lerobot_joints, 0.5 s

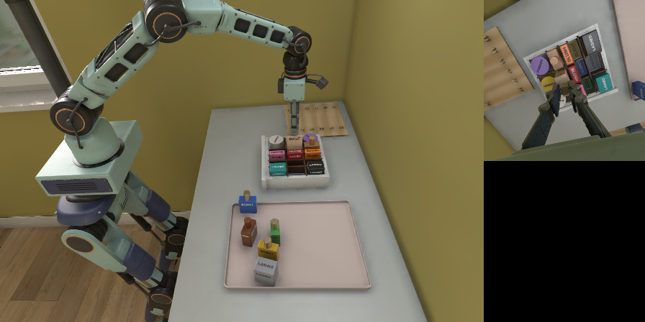R joints -3 49 20 71 -17 63 32, 624 151 973, 0 0 -100, -14 -99 0, 19. Torso joints 397. Base. Camera 548 -723 1589, -10 75 -65, 99 4 -10
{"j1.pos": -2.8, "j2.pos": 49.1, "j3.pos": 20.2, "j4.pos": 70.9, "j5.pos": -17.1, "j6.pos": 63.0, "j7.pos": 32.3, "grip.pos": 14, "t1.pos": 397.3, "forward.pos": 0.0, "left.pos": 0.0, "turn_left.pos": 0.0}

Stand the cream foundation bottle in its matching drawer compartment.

{"j1.pos": -3.3, "j2.pos": 52.1, "j3.pos": 19.0, "j4.pos": 73.1, "j5.pos": -18.0, "j6.pos": 57.3, "j7.pos": 33.0, "grip.pos": 11, "t1.pos": 397.4, "forward.pos": -0.1, "left.pos": 0.0, "turn_left.pos": 0.0}
